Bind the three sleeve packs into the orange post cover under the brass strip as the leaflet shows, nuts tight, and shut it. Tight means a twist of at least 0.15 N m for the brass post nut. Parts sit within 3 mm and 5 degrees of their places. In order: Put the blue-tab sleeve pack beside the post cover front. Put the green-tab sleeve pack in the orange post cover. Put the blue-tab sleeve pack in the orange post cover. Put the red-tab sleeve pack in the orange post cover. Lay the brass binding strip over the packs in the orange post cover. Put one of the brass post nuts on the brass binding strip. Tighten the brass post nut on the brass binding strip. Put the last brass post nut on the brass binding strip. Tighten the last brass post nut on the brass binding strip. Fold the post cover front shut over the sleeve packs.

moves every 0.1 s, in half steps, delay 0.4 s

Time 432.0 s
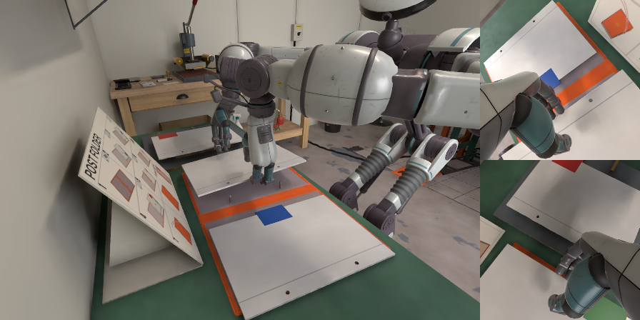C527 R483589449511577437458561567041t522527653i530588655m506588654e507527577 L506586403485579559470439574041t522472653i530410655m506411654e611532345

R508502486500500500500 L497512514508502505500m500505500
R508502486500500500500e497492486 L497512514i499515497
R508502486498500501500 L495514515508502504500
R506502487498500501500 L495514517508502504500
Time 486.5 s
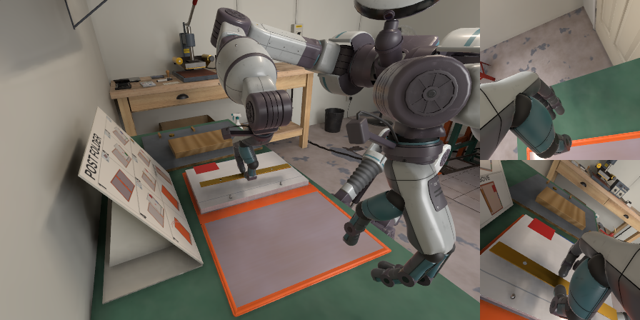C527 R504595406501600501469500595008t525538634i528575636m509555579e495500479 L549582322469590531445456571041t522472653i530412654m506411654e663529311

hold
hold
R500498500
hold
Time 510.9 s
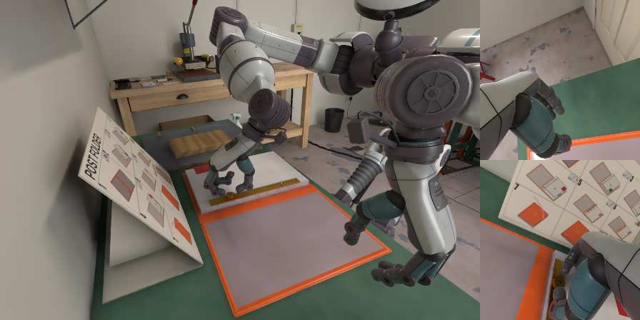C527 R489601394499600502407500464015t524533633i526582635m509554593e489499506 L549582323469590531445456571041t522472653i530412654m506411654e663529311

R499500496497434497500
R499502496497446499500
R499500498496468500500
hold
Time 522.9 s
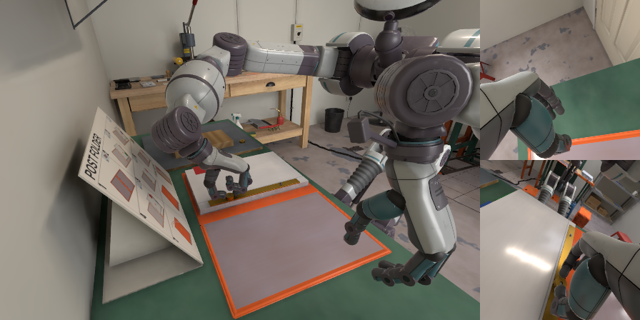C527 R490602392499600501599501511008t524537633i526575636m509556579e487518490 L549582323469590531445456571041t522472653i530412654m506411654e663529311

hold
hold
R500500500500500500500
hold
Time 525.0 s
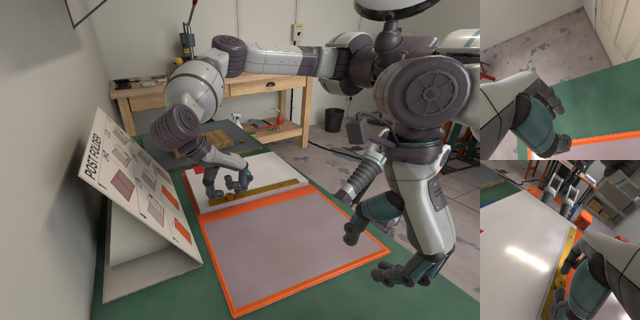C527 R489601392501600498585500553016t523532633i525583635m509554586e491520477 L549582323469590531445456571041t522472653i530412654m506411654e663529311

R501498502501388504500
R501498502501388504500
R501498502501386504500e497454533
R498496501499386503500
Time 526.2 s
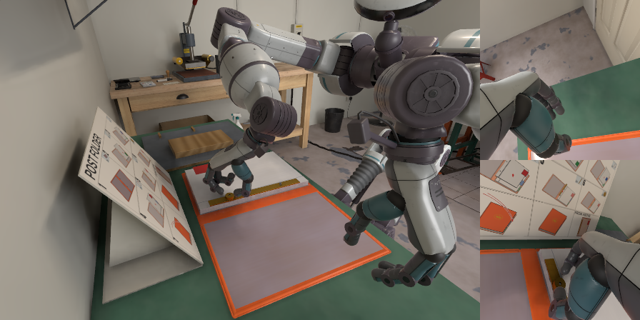C527 R488601393500600502401500515015t524533633i526582635m509554592e491499494 L549582322469590531445456571041t522472653i530412654m506411654e663529311

R499502498496410500500e494508577
R500504500497426497500e500496551
R501502497497436497500e508476521
R499502498497444497500
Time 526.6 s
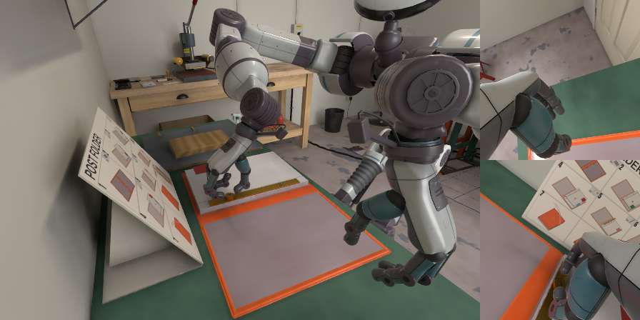C527 R488602393499600502420501440015t524533633i526582635m509554592e488500514 L549582323469590531445456571041t522472653i530412654m506411654e663529311

R499498498497466499500
hold
hold
hold
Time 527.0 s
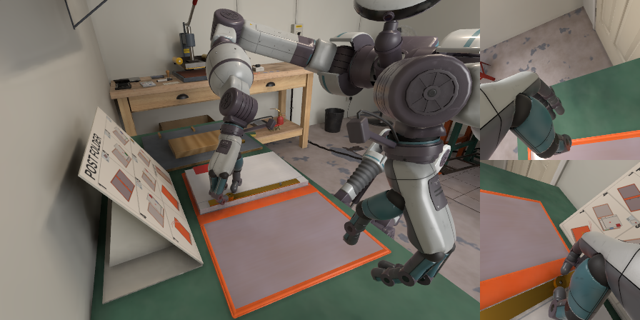C527 R488603393499600501462501407015t524533633i526582635m509554592e489497520 L549582323469590531445456571041t522472653i530412654m506411654e663529311

hold
hold
R499500498
hold
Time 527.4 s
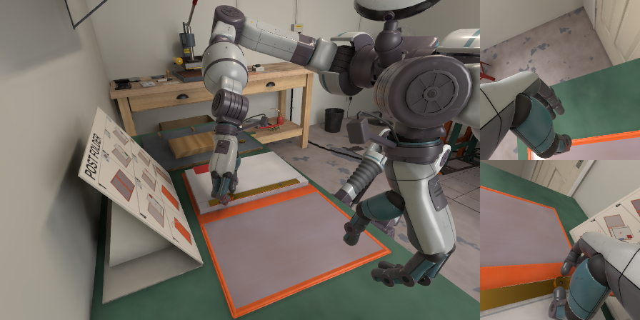C527 R488602393500600500471500404015t524533633i526582635m509554592e489497520 L549582323469590531445456571041t522472653i530412654m506411654e663529311

hold
R502500499
Rt500503500i501496500
R500500500500502500500t500504500i501495500e495516508
R500500500500504500500t500504500i501495500e492526512
R498502501500506500500t500498500i500495500e492528512
R499500498500506500500i500495500e493524509
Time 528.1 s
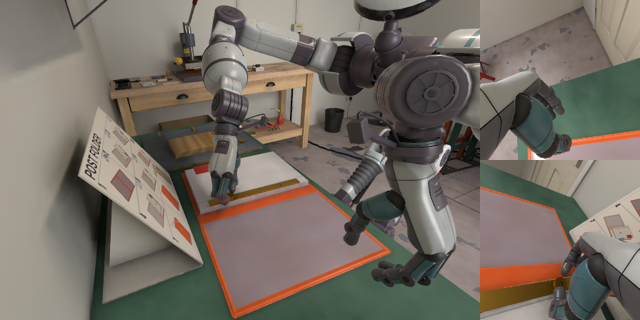C527 R488602392500600500471500404015t524534633i526582635m509554592e489497520 L549582323469590531445456571041t522472653i530412654m506411654e663529311

R500500500500510500500t500498500i501495500e493526509
R500498500500518500500t500501500i500499500e493526509
R501502502500528500500t500504499i500498499m500500499
R501502504500554500500t500505499i500497498m500500497e487556499
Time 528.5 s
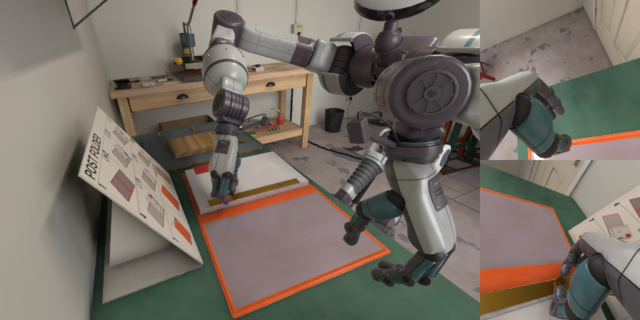C527 R488603392500600500468500405010t524535633i527576635m509554592e487502522 L549582323469590531445456571041t522472653i530412654m506411654e663529311

R501502504500580500500t500505499i501495498m500499496
R501504504500598500500t500505498i501494497m500500496
R504502500500606500500i501493497m500500496
R504502500503610501500t500506498i501492497
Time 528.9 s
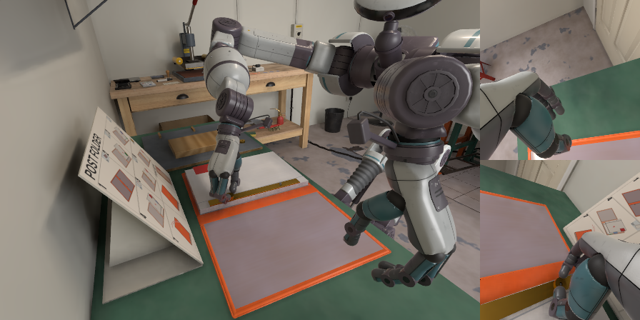C527 R488602392500600500453500412008t524536633i527574636m509555592e485509523 L549582323469590531445456571041t522472653i530412654m506411654e663529311

R506502500503610501500t501506498m500500497e512504383
R506502500503612501500t501507497i501491496
R508504499504612500500e523508383
R510506498506610498500t502508497i502490495m500500498e537470382 Le500500500
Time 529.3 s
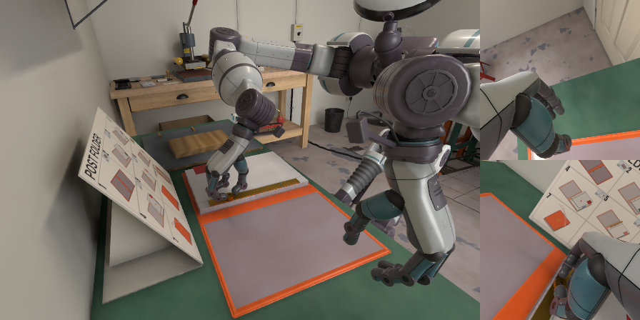C527 R488602393501600499407501464007t524537633i527575636m509554586e484514508 L549582323469590531445456571041t522472653i530412654m506411654e663529311

R509506497504610499500e548444386
R507504495504610500500t501509497i502489495m500501498e547456397
R507504495504610499500e533492422
R504504494503610497500t501510496i502488494m500501498e518520446
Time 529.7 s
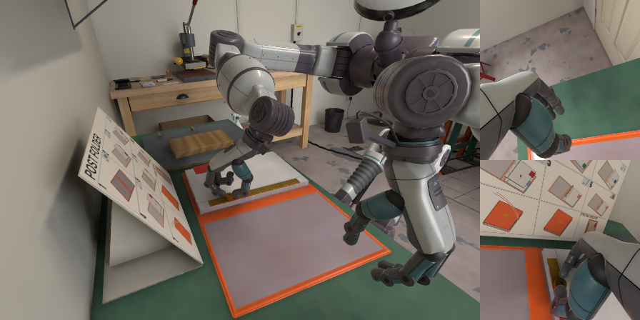C527 R489602394501600498410501543007t524537633i526575636m509554584e489513486 L549582323469590531445457571041t522472653i530412654m506411654e663529311

R502504495501612497500
R502504495502612499500t502511496i503487493m500500498
R500504496501610497500
R499504496501610497500e485534518
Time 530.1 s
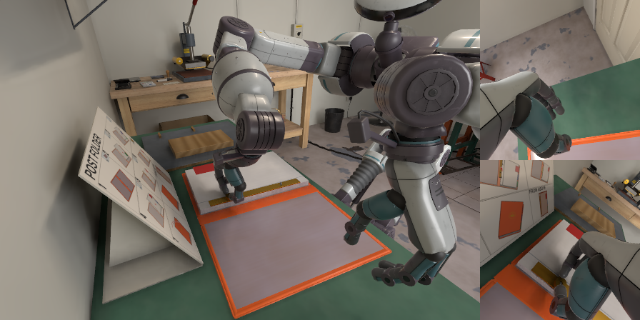C527 R490602393500600499468501595008t524537633i527575636m509555582e495509471 L549582322469590531445456571041t522472653i530412654m506411654e663529311

R497504497499612498500
R497504497499612498500e475516554
R495504498499612496500
R493504498499612496500
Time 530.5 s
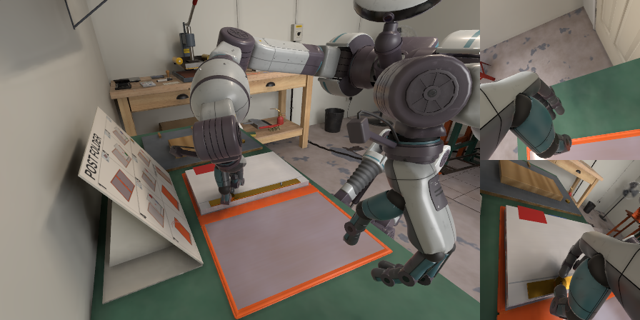C527 R490602392499600500545501589007t524537633i528575636m509555580e494517471 L549582323469590531445456571041t522472653i530412654m506411654e663529311

R494504500497612497500e471492600
R492504503497612497500
R492504503497610497500
R495502504497580497500
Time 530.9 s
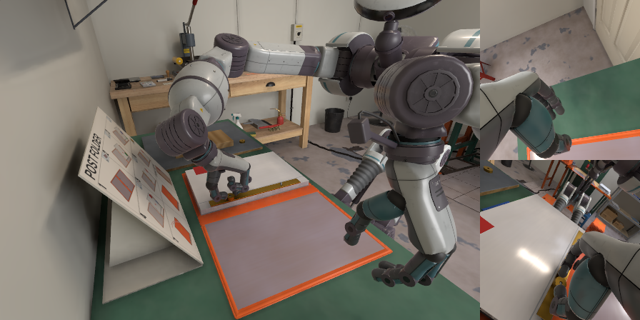C527 R490602392499600501596501529007t525538633i528575636m509555580e488519485 L549582323469590531445456571041t522472653i530412654m506411654e663529311

R495502504496536500500
hold
hold
Rm500500499
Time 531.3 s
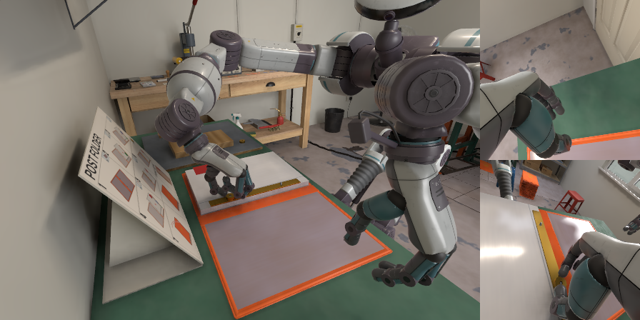C527 R490602392500600502589501454007t524538633i528575636m509555580e485514504 L549582323469590531445456571041t522472653i530412654m506411654e663529311

R498502501499496498500t500505498i500494497
R498502501499490498500t500499500i500501500m500500501
R498500501500478500500m500500501
R500498500498444501500
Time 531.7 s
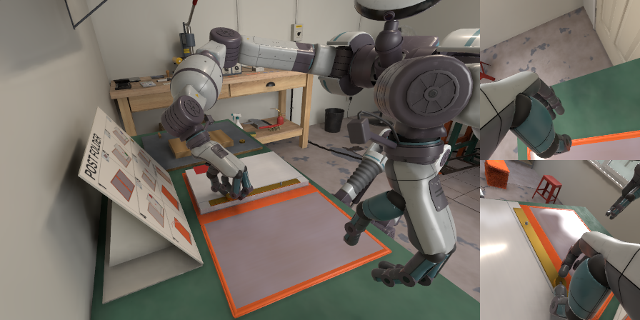C527 R489602392500600500585501447007t524538633i528575636m509555580e485514506 L549582322469590531445456571041t522472653i530412654m506411654e663529311

R502496499500408500500t500498500i500501500e513520410
R504496499501390502500t500497500i500502500
R503494497503388501500t500494500i499506499m500500502
R504496499503388503500t500496500i499506499m500499506e532496396
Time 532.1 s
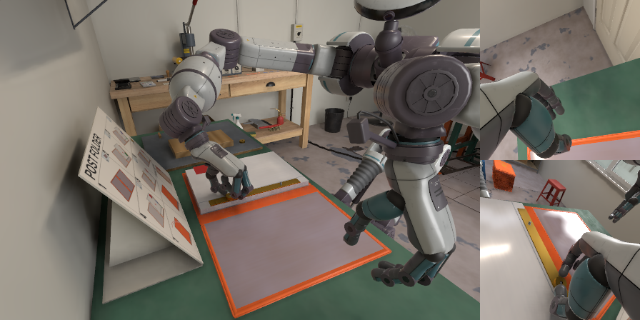C527 R489602392500600500591500458009t524537633i528576636m509555580e485517501 L549582323469590531445456571041t522472653i530412654m506411654e663529311

R504496499503388503500t500499500i499504499m500500507
R504498500503386503500i499501500m499500507
R503498501503386503500t500502500i499500500m499500507
R501500502501388504500e522466462
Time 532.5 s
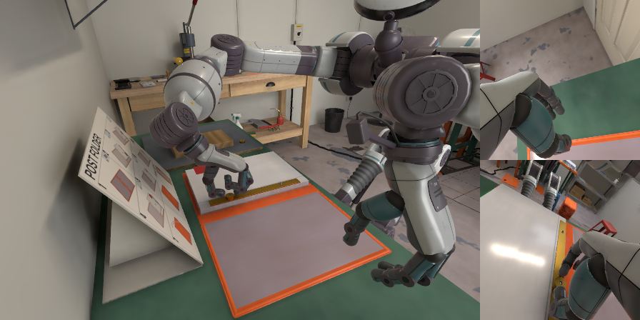C527 R490601392501600498594500533015t524533633i527581636m509555581e489519481 L549582322469590531445456571041t522472653i530412654m506411654e663529311

R501498502501388504500
R501498502501386504500
R500498500500386504500m500500501
R498498501500388504500e500448530
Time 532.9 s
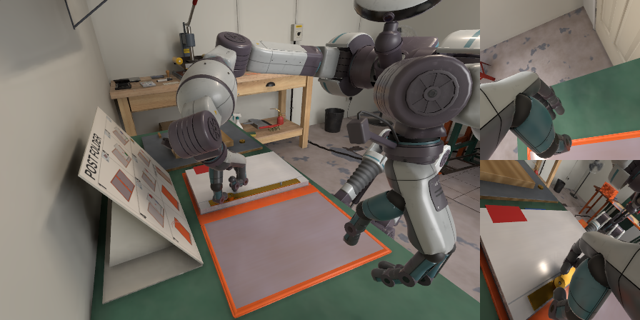C527 R490601393502600499540500592015t524533633i526583635m508555591e494515471 L549582323469590531445456571041t522472653i530412654m506411654e663529311

R499498503500388504500
R498496501499386503500
R498498501499386503500
R498498501496388501500e482468590
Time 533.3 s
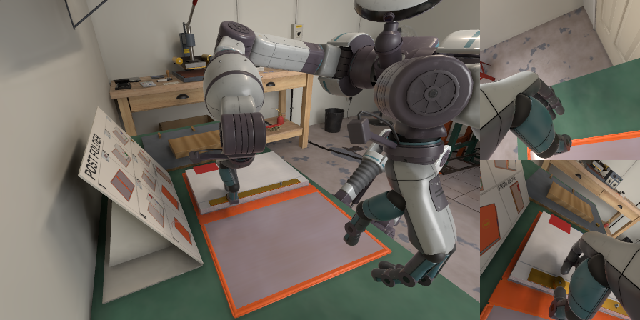C527 R490601393501600500461501592015t524534633i526583635m508555593e495507473 L549582323469590531445456571041t522472653i530412654m506411654e663529311

R498498501496388501500
R498500501498386501500
R498502501498386501500e479502616
R498506501496390500500
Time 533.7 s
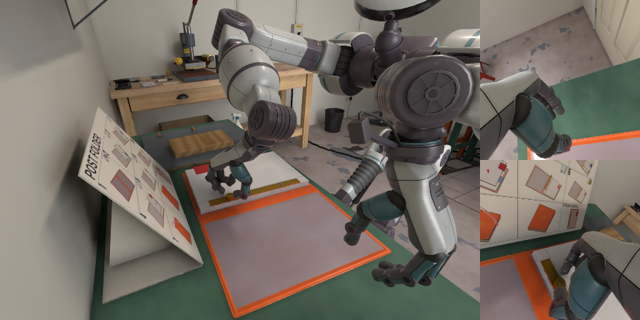C527 R489601393500600501406500535014t524534633i526583635m508555593e492499488 L549582323469590531445456571041t522472653i530412654m506411654e663529311

R499504498495396498500e488512600
R500504500495410498500
R499502498497426499500e500494551
R499502498497434499500e507476525
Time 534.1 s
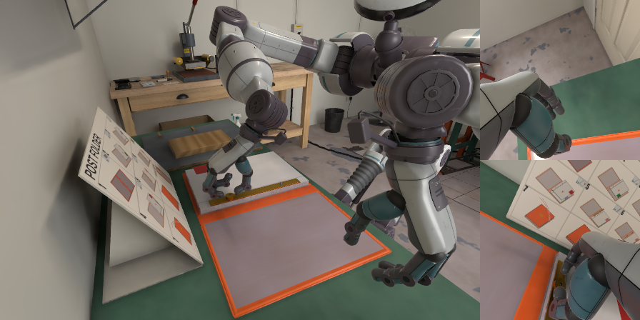C527 R488602393499600502410500456014t524534633i526583635m508555593e488499509 L549582323469590531445456571041t522472653i530412654m506411654e663529311

R500500496497444497500
R499498498497468497500
Re503494501
hold
